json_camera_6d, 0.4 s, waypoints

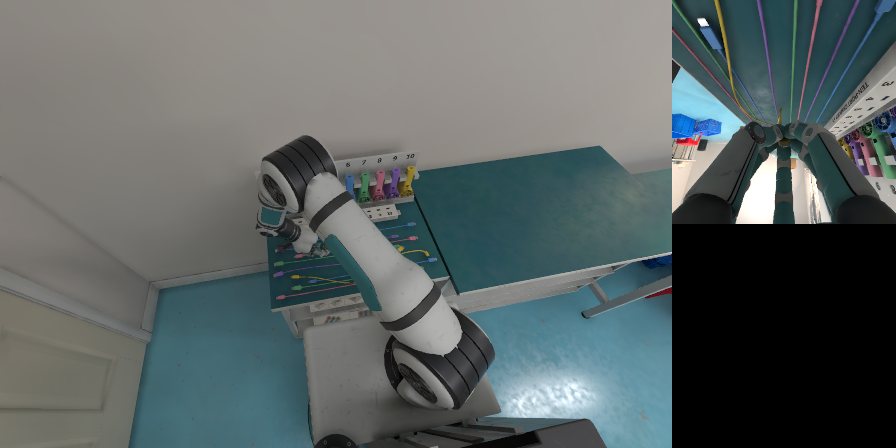R -39 84 1000, 62 35 70, 55 -83 -7, 5, tips 0 -9 147, 10 -3 147, 7 10 147, -6 8 146, -12 -3 147. Base. Head -10 56. Camera 985, 0 -56 -83
{"arm": {"position": [-0.039, 0.084, 1.000], "rotation": [-0.557, -0.424, 0.714, 0.547, -0.834, -0.069], "gripper": 0.005, "thumb": [0.000, -0.009, 0.147], "index": [0.010, -0.003, 0.147], "middle": [0.007, 0.010, 0.147], "ring": [-0.006, 0.008, 0.146], "little": [-0.012, -0.003, 0.147]}, "base": [0.000, 0.000, 0.000], "head": [-0.172, 0.973]}

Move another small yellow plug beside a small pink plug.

{"arm": {"position": [-0.103, 0.135, 1.057], "rotation": [-0.497, -0.471, 0.729, 0.646, -0.761, -0.051], "gripper": 0.008, "thumb": [0.000, 0.004, 0.139], "index": [-0.008, 0.004, 0.135], "middle": [-0.011, -0.011, 0.127], "ring": [0.010, -0.013, 0.125], "little": [0.010, 0.009, 0.130]}, "base": [0.000, 0.000, 0.000], "head": [-0.172, 0.973]}
